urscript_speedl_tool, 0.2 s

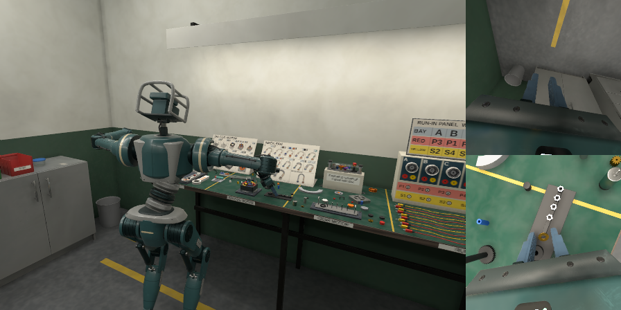R 273 590 1458, 51 86 7, 10 2 -99, 30. L -819 483 1857, -21 96 15, -48 3 -87, 22. Base. Camera 611, 0 23 97, 100 -2 0

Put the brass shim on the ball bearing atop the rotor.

speedl(in_tool([0.000, 0.000, 0.000, -0.01, -0.03, -0.01]), a=5) # right
rq_move(233) # right
speedl(in_tool([0.000, 0.000, 0.000, 0.00, 0.00, 0.00]), a=5) # left
rq_move(204) # left
set_base([0.000, 0.000, 0.00])
